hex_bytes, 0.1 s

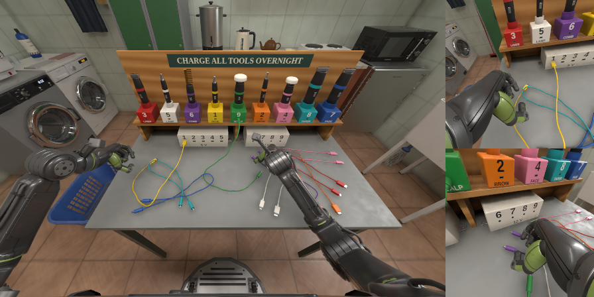R 168 512 445, -34 86 39, 71 -4 70, 17, tips 17 25 106, 17 69 107, 6 44 74, -10 40 66, -21 39 59. L -335 442 353, 43 89 16, 29 3 -96, 17, tips 18 -25 106, 17 -69 108, 6 -44 74, -10 -40 66, -21 -39 60. Base. Head 0 46. Camera 556, 0 72 70, 100 0 0

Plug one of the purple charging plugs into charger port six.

80D801882800800800F0A80080E7FF8007F27FF8008008008017FC7F1800800800800800800800800800D16800800800800800800800800800800800800800800800800800800800800
